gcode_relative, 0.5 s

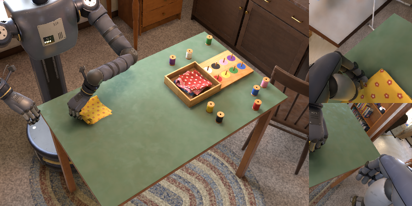R 472 -275 172, 7 5 -100, 81 57 9, 29, tips 15 25 124, 21 69 125, 4 69 125, -13 70 121, -27 72 110. L 450 -65 31, 0 4 -100, 5 100 4, 0, tips 15 -52 120, 22 -55 125, 4 -54 124, -13 -51 122, -28 -53 110. Base. Camera 1472 -431 1310, -51 41 -75, 59 81 4

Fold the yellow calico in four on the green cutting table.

T1 G91 G1 X0.0 Y0.0 Z0.0 A0.0 B0.0 C0.0 S29.3
T2 G91 G1 X0.7 Y-6.8 Z-8.1 A0.0 B-0.2 C0.0 S7.6
T2 M100 (thumb) -3.3 34.6 12.8
T2 M100 (index) 1.6 -22.0 7.1
T2 M100 (middle) -0.9 -14.1 3.4
T2 M100 (ring) 0.5 -10.0 -0.5
T2 M100 (little) -0.1 -11.0 0.0
